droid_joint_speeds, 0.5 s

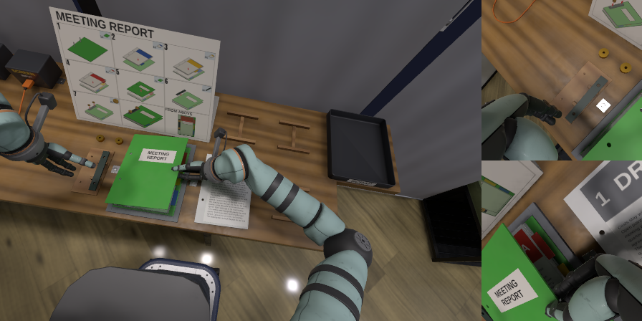R joints 51 47 -52 109 -114 66 -55, 438 -5 78, -5 98 -17, 5 -16 -99, 0, tips 13 34 104, 18 44 105, 3 42 105. L joints 89 82 -80 133 -111 90 -47, 380 190 150, -1 -64 -77, -1 -77 64, 81, tips 13 10 103, 18 -89 104, 3 -90 105. Torso joints 223. Base. Camera 212 -136 679, 43 -5 -90, 12 -99 12

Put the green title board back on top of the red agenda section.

[0.02, -0.01, -0.02, -0.01, -0.03, 0.02, 0.02, 1.00, 0.000, 0.000, 0.000, 0.000, 0.000, 0.000, 0.000, 0.000, 0.000, 0.00, 0.00, 0.00, 0.00, 0.00, 0.00, 0.00, 0.00, 0.000, 0.000, 0.000, 0.000, 0.000, 0.000, 0.000, 0.000, 0.000, 0.000, 0.000, 0.000, 0.000]
